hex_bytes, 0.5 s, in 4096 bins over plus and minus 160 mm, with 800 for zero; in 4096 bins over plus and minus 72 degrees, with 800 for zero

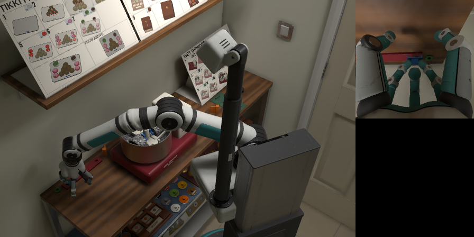R -449 1364 1100, -20 97 17, -98 -21 7, 57, tips 0 -73 147, 70 -23 147, 10 12 149, 12 -17 93, -13 -6 149. Base. Camera 2286, 0 68 74, 100 0 0

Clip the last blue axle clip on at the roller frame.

5BB61D35479C87E5B6BB3800800800800800800800800800800800800800800800800800800
